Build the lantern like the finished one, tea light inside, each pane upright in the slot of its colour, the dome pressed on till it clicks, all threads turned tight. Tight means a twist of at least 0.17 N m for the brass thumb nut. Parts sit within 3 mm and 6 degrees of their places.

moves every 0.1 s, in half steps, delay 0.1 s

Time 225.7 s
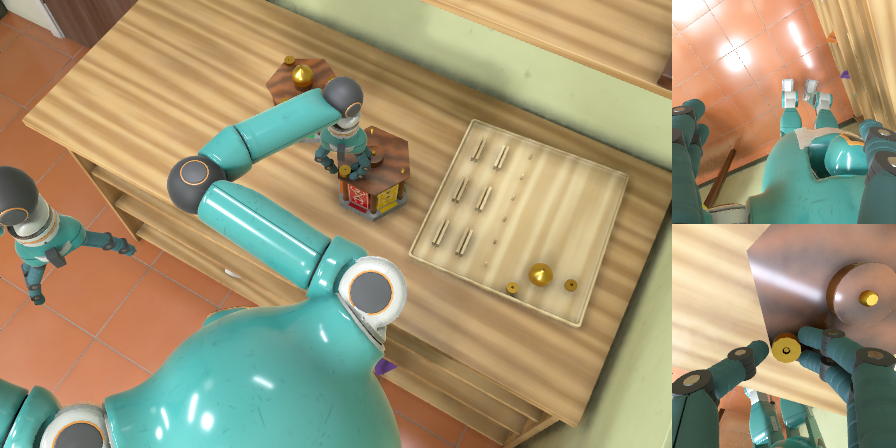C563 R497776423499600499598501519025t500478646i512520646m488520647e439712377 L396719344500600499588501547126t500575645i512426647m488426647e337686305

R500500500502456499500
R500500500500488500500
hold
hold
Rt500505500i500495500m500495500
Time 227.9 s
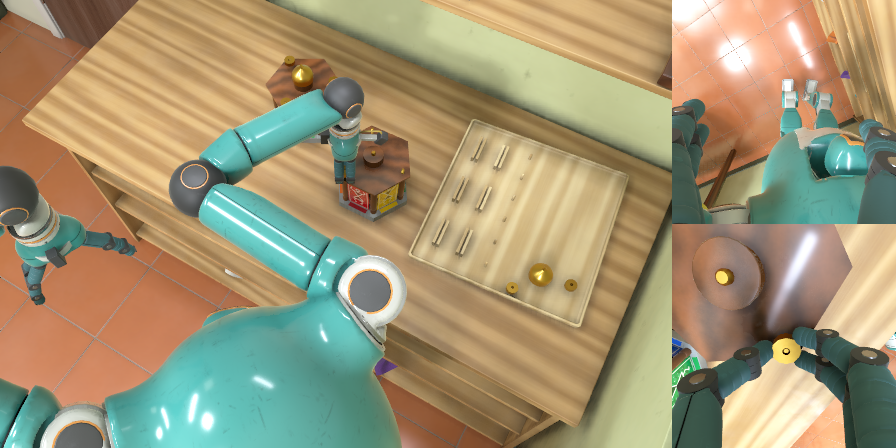C563 R497776424499600500478500402015t500483645i512515646m488516646e438717378 L396719344500600499588501547126t500575645i512426647m488426647e337686305

R499500498498610501500
R499500498500612500500t500508497i500495498e499504498
R499500498499612498500t500509496i500494498m500494498
R499500498500612500500t500510496i500493498m500493498
R499500498500612500500i500494498
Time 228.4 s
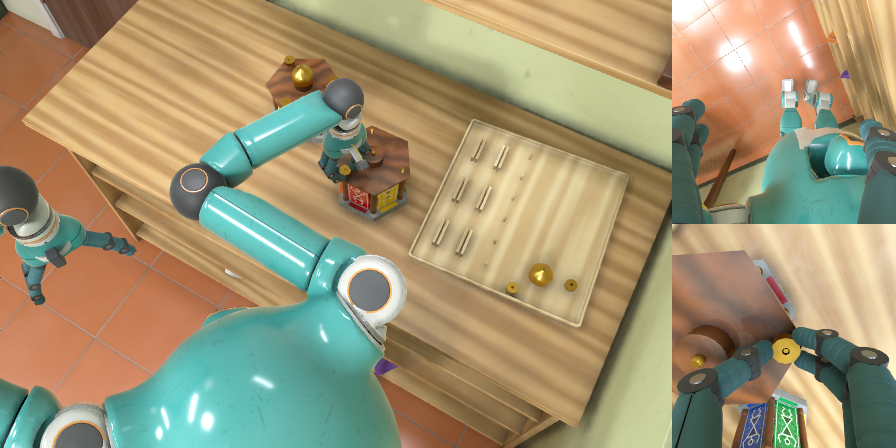C563 R498776423500600501405500469014t500483645i512515646m488515646e438720378 L396719344500600499588501547126t500575645i512426647m488426647e337686305

R497500499498610501500e500504500
R497500499498610501500
R497500499500612500500
R497500499500610500500e499504498
R497500499500612500500
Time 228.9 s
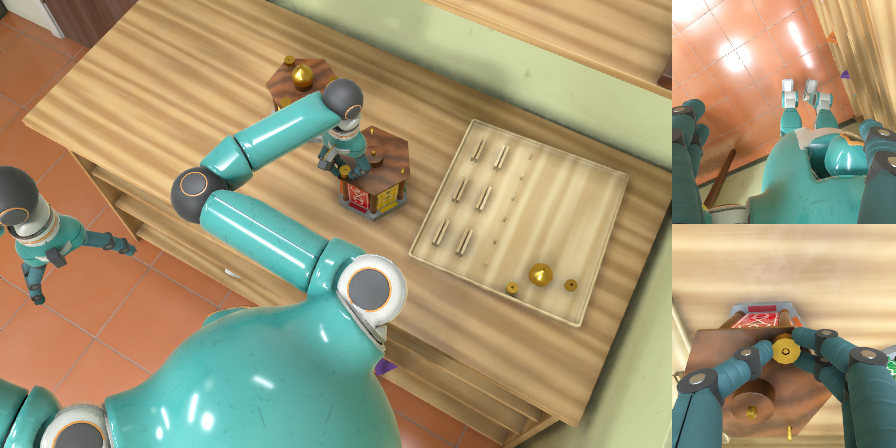C563 R497776423500600500432500573014t500483645i512515646m488515646e438721377 L396719344500600499588501547126t500575645i512426647m488426647e337685305

R498500501498610501500
R498500501498612501500
R498500501499612498500e500502500
R498500501499612498500
R498500501500610500500
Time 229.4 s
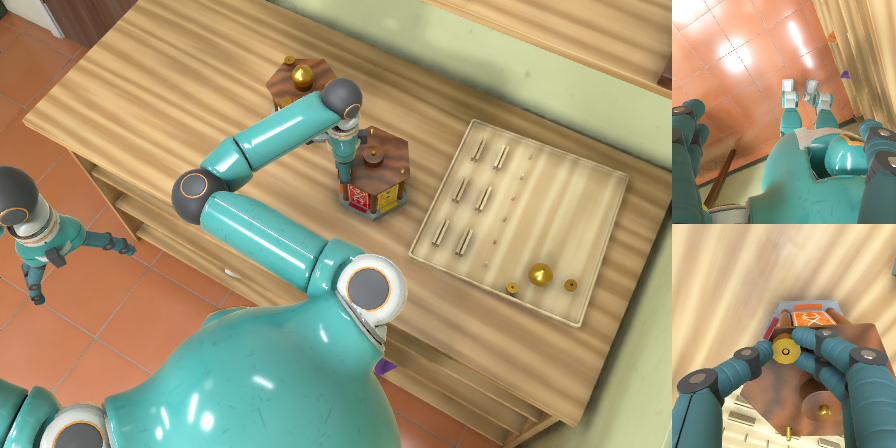C563 R497777423500600499519501598014t500483645i512515646m488515646e438723378 L396719344500600499588501547126t500575645i512426647m488426647e337685305

R498502501500610500500
R498502501500586500500
R498500501500544500500
R500500500e500494500
hold
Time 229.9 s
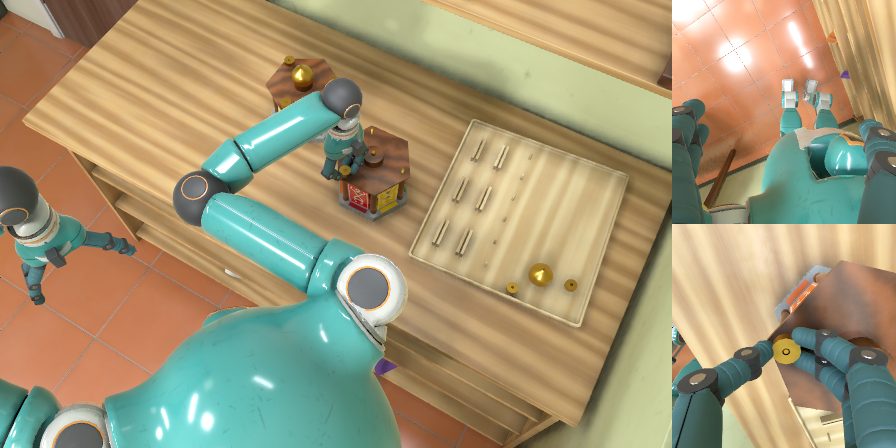C563 R497777423499600499571501570014t500484645i512515646m488515646e438724378 L396719344500600499588501547126t500575645i512426647m488426647e337685305

hold
Rt500505498i500497499m500496499
Rt500499500i500499500m500499500
Rt500498500i500501500m500502500
Rt500497500i500503500m500503500
Ri500503500m500503500
R500500500t500498500i500503500
Rt500499500
Rt500499500i500502500m500502500
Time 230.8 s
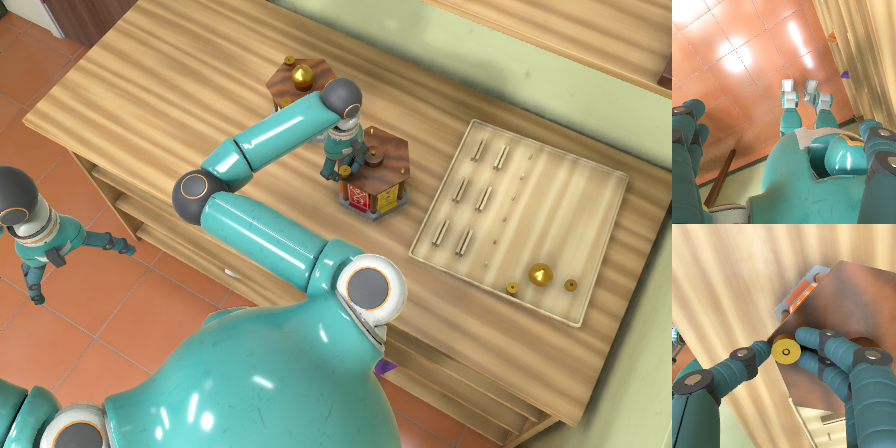C563 R497777423499600499571501570022t500479645i512519646m488519647e438723378 L396719344500600499588501547126t500575645i512426647m488426647e337685305

hold
Rt500499500
R500500500500474500500
R500498500500428500500
R500498500500396500500i500501500e499492498
R502498499500386500500
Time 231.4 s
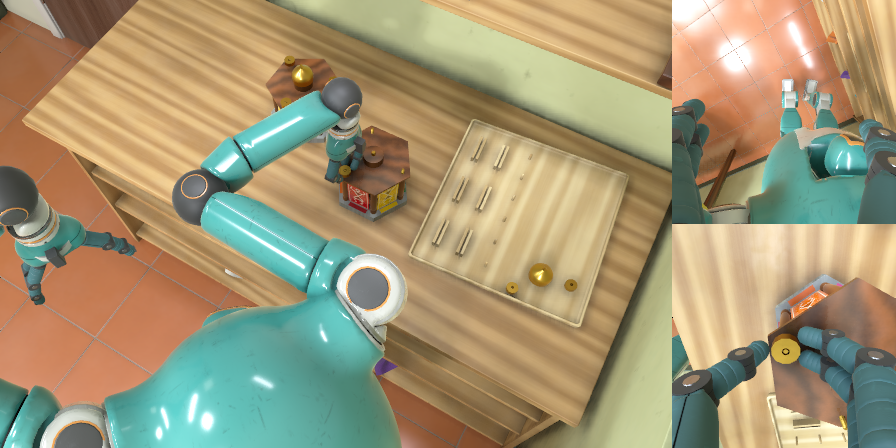C563 R497776423500600499533501594024t500479645i512520646m488520647e438723378 L396719344500600499588501547126t500575645i512426647m488426647e337685305

R502500499501384502500
R502500499501386502500e500492500
R503500501500386500500
R501500502502384499500
R501500502502382499500e500492500
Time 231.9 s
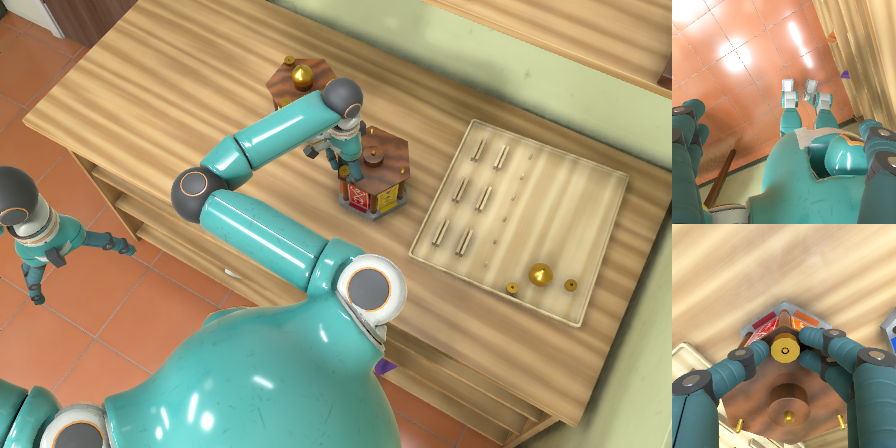C563 R497776423500600500425500566025t500479645i512521646m488520647e438722378 L396719344500600499588501547126t500575645i512426647m488426647e337685305

R501500502500384500500
R500500500500384500500
R500500500501384502500e503490501
R500500500501384502500
R501500502502386499500e503488501
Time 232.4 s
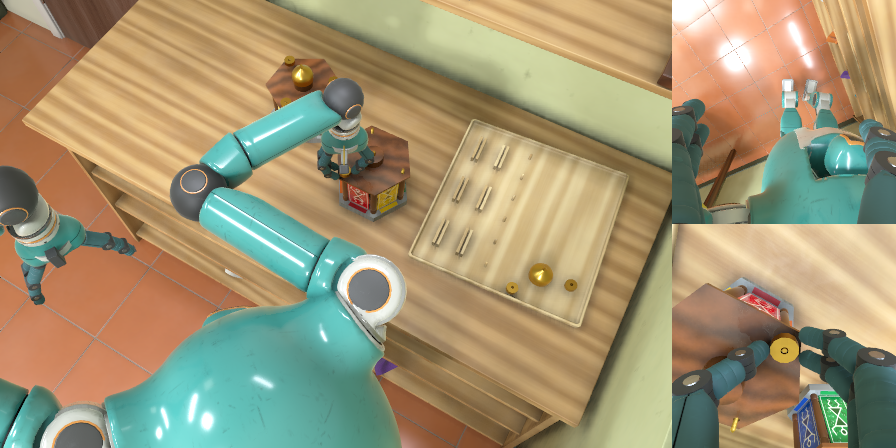C563 R497776423499600501403499475025t500479645i512521646m488520647e438719378 L396719344500600499588501547126t500575645i512426647m488426647e337685305

R501502502502384499500
R498498501500382500500
R498498501500384500500e500490500
R498500501500384500500
R498500501500384500500
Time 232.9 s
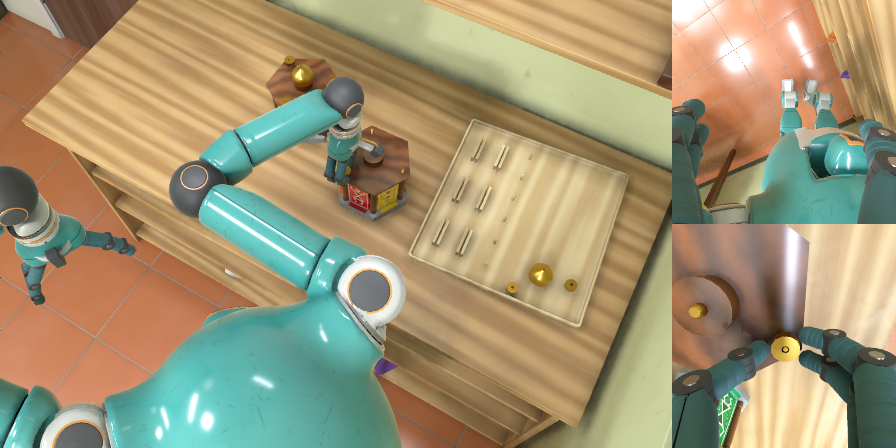C563 R497776424499600500477500403025t500479645i512521646m488520647e439717378 L396719344500600499588501547126t500575645i512426647m488426647e337686305

R498500501503386501500e502488499
R500500500503386501500
R499500498500384500500
R499502498500384500500e502490499
R498500501500384500500
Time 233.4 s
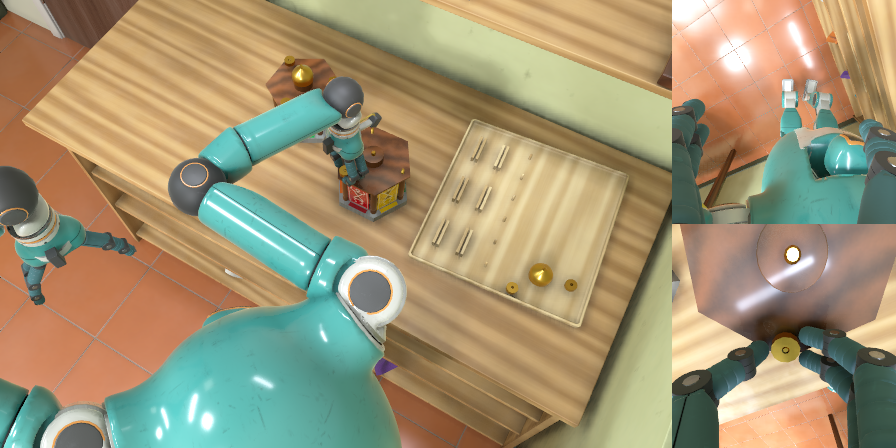C563 R497776423499600499575501434025t500479645i512521646m488520647e439714378 L396719344500600499588501547126t500575645i512426647m488426647e337686305

R500500500502384499500
R499502498500384500500e502488499
R499500498501410502500
R500500500501456502500
hold
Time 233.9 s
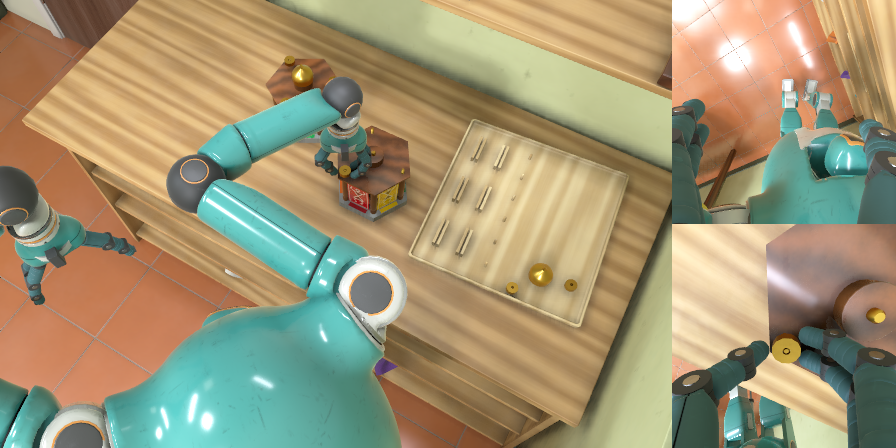C563 R497777423499600499599501511025t500479645i512521646m488520647e439712377 L396719344500600499588501547126t500575645i512426647m488426647e337686305

hold
Rt500504500i500497500m500496500
Ri500496500m500495500
Rt500504500m500495500
Rt500504500i500496500m500496500
Rt500503499i500499500m500497499
Rt500508497i500495498m500493497
R500500500500506500500t500510496i500494498m500492497
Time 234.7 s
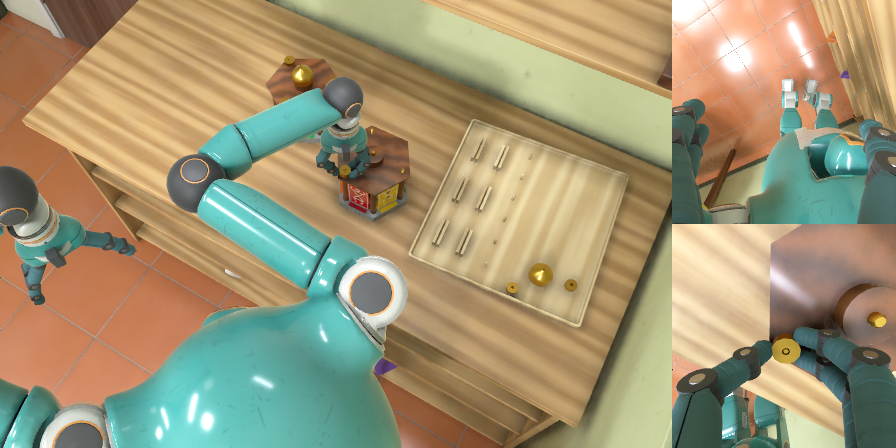C563 R497777423499600499599501511017t500483645i512516646m488517647e439712377 L396719344500600499588501547126t500575645i512426647m488426647e337685305

R500500500499542498500t500511495i500493497m500490496
R500500500499582498500t500513495i500492497m500489496
R501500502500600500500
R501500502500604500500t500513495i500491497m500489496
R500500500500604500500e501504502
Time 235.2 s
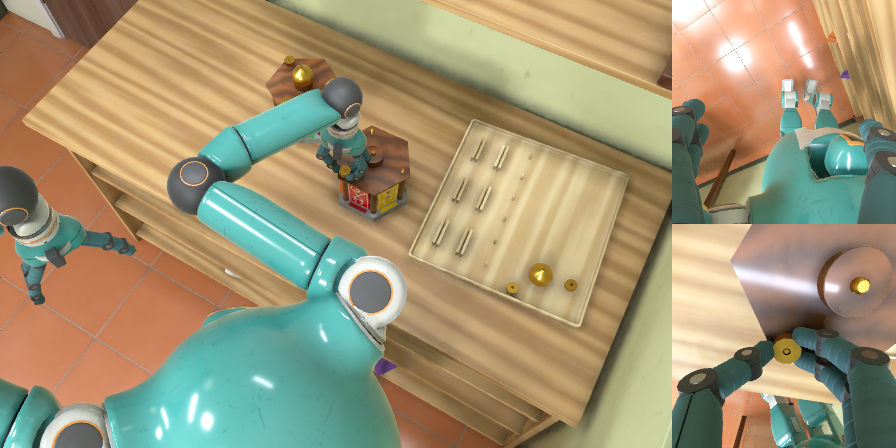C563 R497777424499600500588501453014t500484645i512515645m488516646e439715378 L396719344500600499588501547126t500575645i512426647m488426647e337685305

R502500499500604500500
R502500499498606501500
R502500499498604501500
R502500499499604498500t500515493i500490496m500487495
R500500500499606498500t500514494i500491497m500488496e499504498
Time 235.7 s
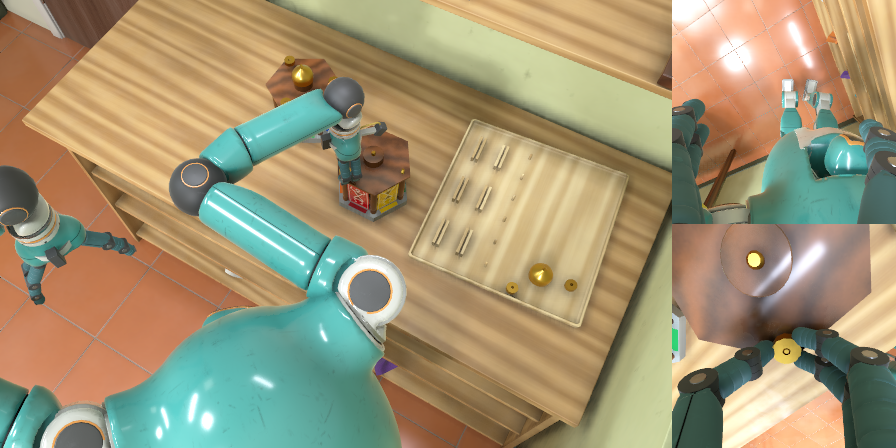C563 R497777424499600500501500400013t500484645i512515645m488515646e438717378 L396719344500600499588501547126t500575645i512426647m488426647e337686305

R499500498500604500500t500513494i500492497m500489496
R499500498500602500500
R499500498498588501500t500515493i500490496m500488495
R499500498498576501500t500517493i500488496m500486495
R499500498500560500500t500519491i500487495m500485494
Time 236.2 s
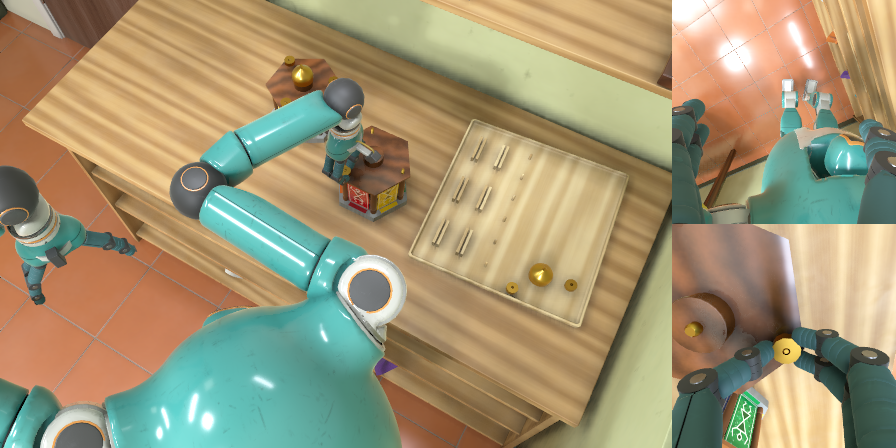C563 R498777424499600500425499434013t500484645i512515645m488515646e438719378 L396719344500600499588501547126t500575645i512426647m488426647e337686305

R497500499500546500500
R497500499500536500500m500485494
R497500499500530500500e503496501
R497500499500526500500
R497502499500526500500
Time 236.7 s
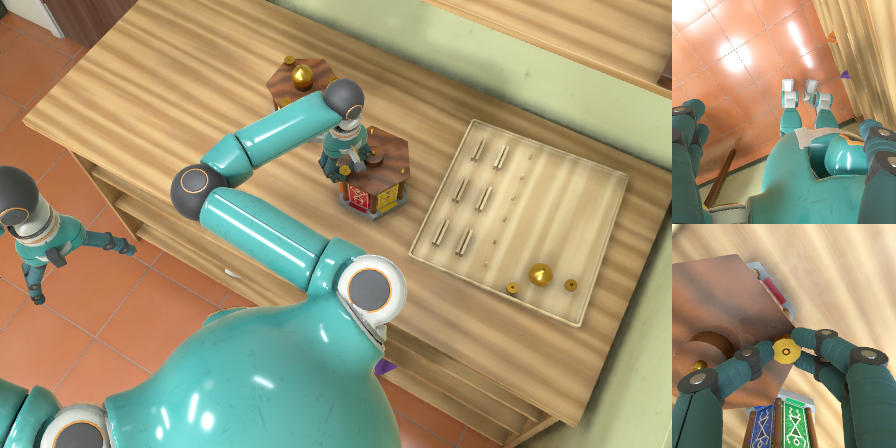C563 R498777423499600500408500461013t500484645i512514645m488515646e438719378 L396719344500600499588501547126t500575645i512426647m488426647e337685305

R498502501500526500500
R498500501498524501500
R497500499498524501500
R497502499500526500500
R497502499500526500500
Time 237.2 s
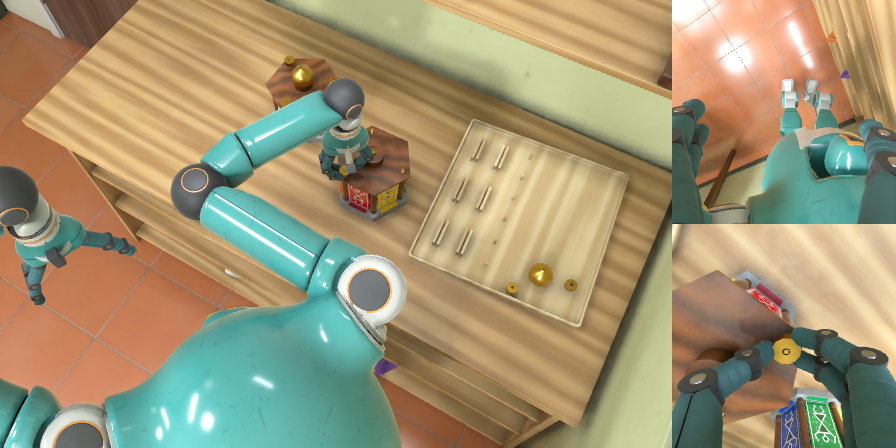C563 R498777423499600500401499485013t500484645i512514645m488515646e438720378 L396719344500600499588501547126t500575645i512426647m488426647e337686305

R498500501500526500500
R498500501500526500500
R498500501500526500500
R498500501500524500500
R498502501500524500500
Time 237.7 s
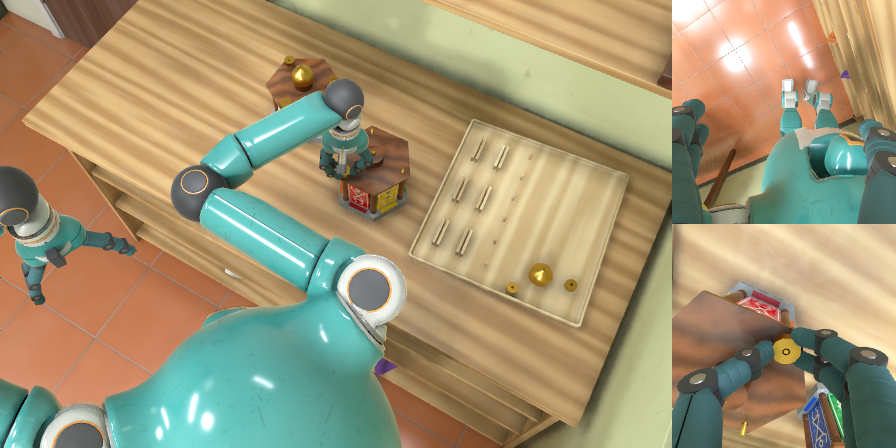C563 R498777423500600500400500509013t500484645i512514645m488515646e438721378 L396719344500600499588501547126t500575645i512426647m488426647e337686305

R498500501500526500500
R498500501500526500500e499494498
R498502501500526500500
R498500501500526500500
R498500501500526500500
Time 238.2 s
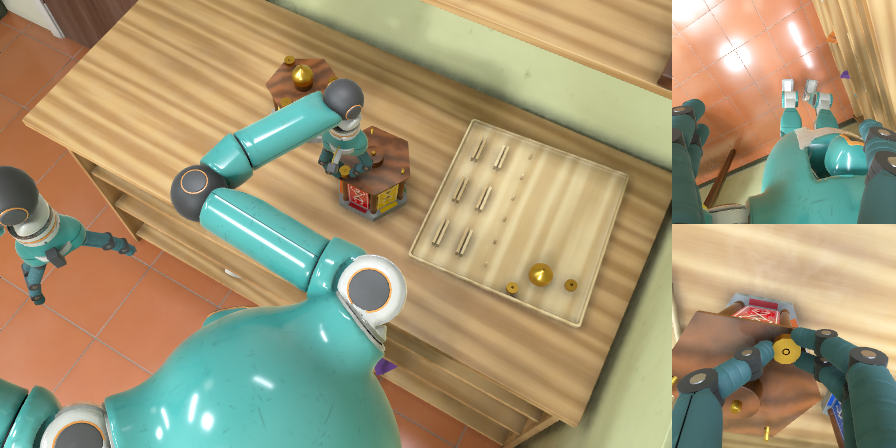C563 R498777423500600500406500533013t500484645i512514645m488515646e438720378 L396719344500600499588501547126t500575645i512426647m488426647e337685305

R498502501500524500500
R498500501500518500500
R498500501500512500500
R498500501500510500500
R498500501500510500500
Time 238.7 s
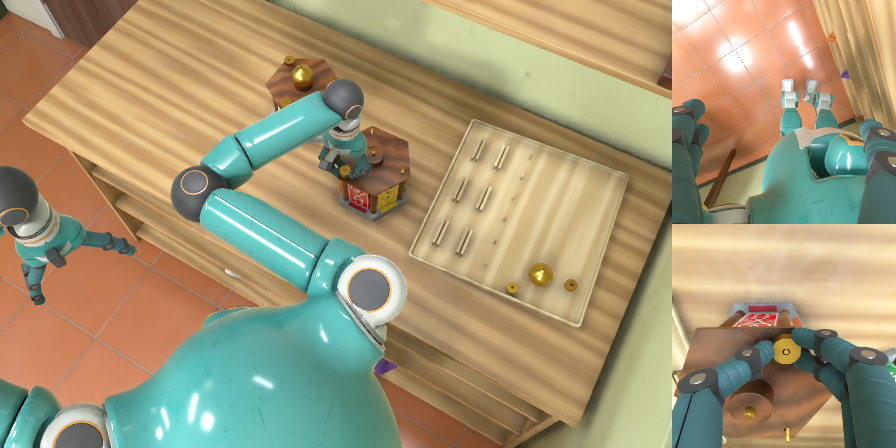C563 R498777423500600500413500550013t500484645i512514645m488515646e438721378 L396719344500600499588501547126t500575645i512426647m488426647e337686305

R498500501500508500500
R498500501500508500500
R498500501500508500500
R498500501500508500500
R498500501500508500500
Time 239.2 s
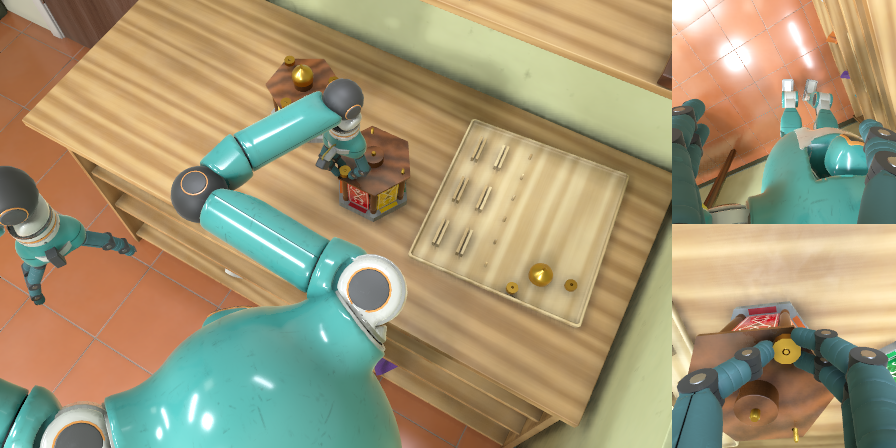C563 R498777423500600500417500556013t500484645i512514645m488515646e438721378 L396719344500600499588501547126t500575645i512426647m488426647e337686305

R498500501500510500500
R498500501500510500500
R498500501501508502500
R498500501501508502500
R498500501500510500500
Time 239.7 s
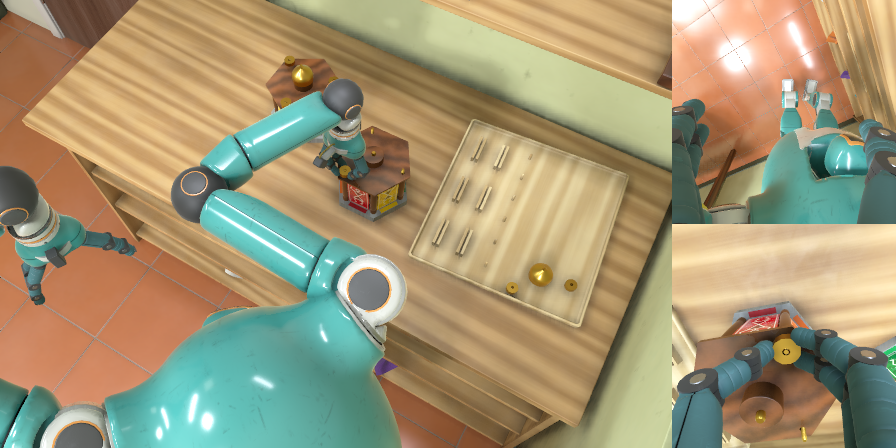C563 R498777423499600500421500562013t500484645i512514645m488515646e438721378 L396719344500600499588501547126t500575645i512426647m488426647e337686305

R498500501500510500500
R498500501500508500500
R498500501500508500500
R498500501500510500500
R498500501500516500500
